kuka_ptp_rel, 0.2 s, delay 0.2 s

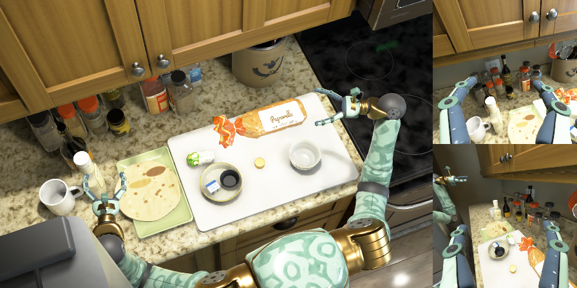R joints 35 29 26 111 103 -93 65, 375 -213 372, 41 91 -7, 91 -41 -4, 83, tips 0 -49 96, 0 49 97. L joints 36 30 41 135 60 -96 75, 354 320 417, 98 -19 -7, -20 -96 -21, 65, tips 0 38 97, 0 -38 97. Torso joints 503. Camera -185 226 1477, 44 -14 -89, -34 -94 -2

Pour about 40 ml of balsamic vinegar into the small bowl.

L: PTP_REL {A1 -0.29, A2 -4.53, A3 -9.72, A4 -0.88, A5 -16.89, A6 3.89, A7 5.31}
L: GRIP(50.7)
L: SET_thumb({thumb_x 0.0, thumb_y 2.8, thumb_z 0.7})
L: SET_index({index_x 0.0, index_y 7.8, index_z -0.3})
